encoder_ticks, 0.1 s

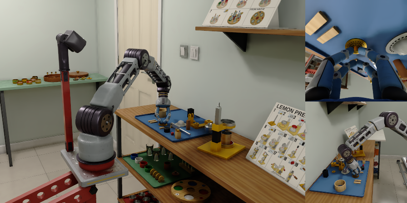R joints -33 52 72 -12 80 68, 830 279 850, -22 -38 -90, 86 -51 0, 7, tips 19 -12 146, 18 12 147, -18 6 146, -18 -6 146. Torso joints 346. Base. Camera -102 -1180 1449, 49 83 -26, 86 -50 1
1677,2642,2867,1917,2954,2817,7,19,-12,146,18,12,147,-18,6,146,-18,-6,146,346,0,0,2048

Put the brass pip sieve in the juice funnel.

1677,2641,2866,1917,2957,2816,0,19,-5,143,18,0,143,-18,-1,142,-18,2,142,346,0,0,2048
